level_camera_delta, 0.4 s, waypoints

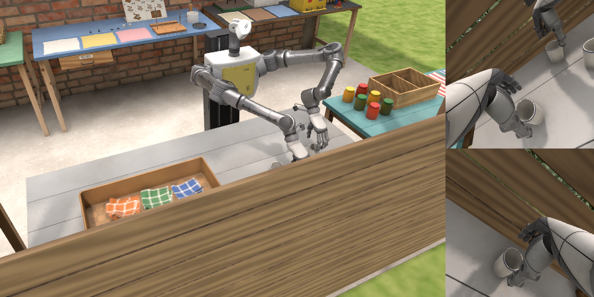R 367 1079 1191, 6 99 -11, 42 -12 -90, 87, tips 10 -1 134, 25 102 135, 7 102 135, -12 103 132. L 471 1077 1410, 0 100 0, -42 0 91, 87, tips 10 1 134, 25 -102 136, 6 -103 136, -12 -103 131. Base. Camera 1188, 0 62 78, 100 0 0

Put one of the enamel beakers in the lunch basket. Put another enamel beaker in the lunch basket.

R501555498500500500500t500500500i500500500m500500500r500500500 L500556499499499500500t500500500i500500500m500500500r500499500 B500500500
